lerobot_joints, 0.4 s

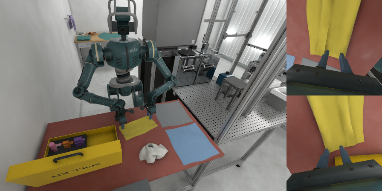R joints 48 30 -71 93 53 -88 -41, 435 -122 42, 1 0 -100, 99 16 1, 34. L joints 40 30 -65 101 47 -93 -21, 401 112 43, 2 -1 -100, -99 -15 -1, 33. Torso joints 480. Base. Camera 1117 -199 843, -75 26 -60, 30 95 4
{"right_j1.pos": 47.6, "right_j2.pos": 29.7, "right_j3.pos": -70.5, "right_j4.pos": 93.3, "right_j5.pos": 53.5, "right_j6.pos": -87.8, "right_j7.pos": -41.3, "right_grip.pos": 31, "left_j1.pos": 40.0, "left_j2.pos": 29.6, "left_j3.pos": -64.8, "left_j4.pos": 100.9, "left_j5.pos": 47.4, "left_j6.pos": -92.6, "left_j7.pos": -21.3, "left_grip.pos": 30, "t1.pos": 480.2, "forward.pos": 0.0, "left.pos": 0.0, "turn_left.pos": 0.0}

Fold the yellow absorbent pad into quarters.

{"right_j1.pos": 45.0, "right_j2.pos": 31.5, "right_j3.pos": -71.8, "right_j4.pos": 95.6, "right_j5.pos": 52.0, "right_j6.pos": -85.9, "right_j7.pos": -41.6, "right_grip.pos": 31, "left_j1.pos": 36.2, "left_j2.pos": 30.6, "left_j3.pos": -66.1, "left_j4.pos": 104.5, "left_j5.pos": 44.8, "left_j6.pos": -92.1, "left_j7.pos": -16.5, "left_grip.pos": 30, "t1.pos": 480.2, "forward.pos": 0.0, "left.pos": -0.2, "turn_left.pos": 0.0}
